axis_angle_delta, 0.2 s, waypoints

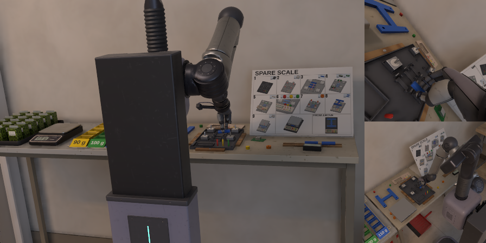R 466 -100 55, 0 -1 -100, 100 -1 0, 9, tips 13 29 104, 20 50 105, 6 50 105, -8 35 47. Base. Camera -1205 -491 550, 92 31 -25, 30 -95 -8

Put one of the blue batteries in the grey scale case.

position: 0.2 3.6 -2.0; rotation: 0.51 0.06 -0.86 0.7; gripper: 0.0; thumb: 0.1 0.9 -0.2; index: -0.1 -0.4 -0.1; middle: 0.0 -0.5 -0.2; ring: 0.0 0.0 0.0
base: 0.0 0.0 0.0
